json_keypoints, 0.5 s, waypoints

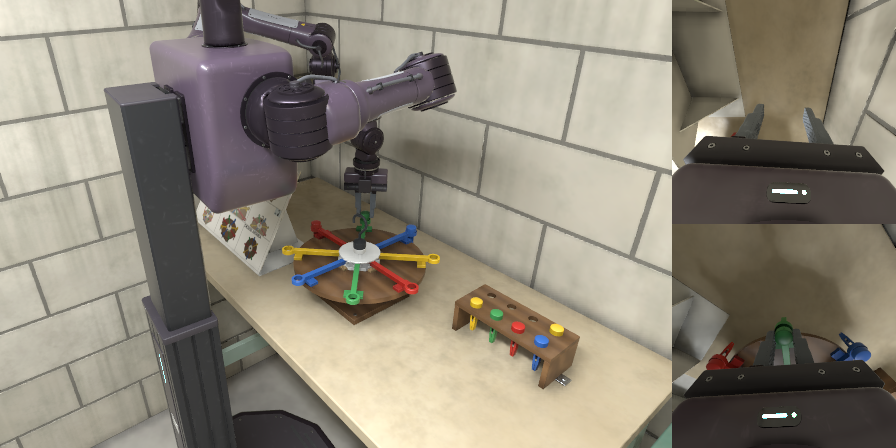R 429 73 140, 0 0 -100, 75 -66 0, 24. L 473 340 270, 0 0 -100, 100 0 0, 56. Base. Camera -287 -877 743, 48 74 -47, 83 -55 -1
{"right": {"points": [428.8, 73.0, 260.4, 412.1, 87.4, 140.5, 445.4, 58.4, 140.4]}, "left": {"points": [472.8, 340.6, 390.3, 511.2, 340.2, 270.4, 434.8, 340.3, 270.3]}, "base": [0.0, 0.0, 0.000]}

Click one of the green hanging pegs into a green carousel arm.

{"right": {"points": [428.0, 72.2, 241.0, 420.6, 79.0, 121.0, 435.8, 65.8, 121.0]}, "left": {"points": [471.5, 339.8, 391.2, 510.0, 339.3, 271.3, 433.5, 339.6, 271.1]}}
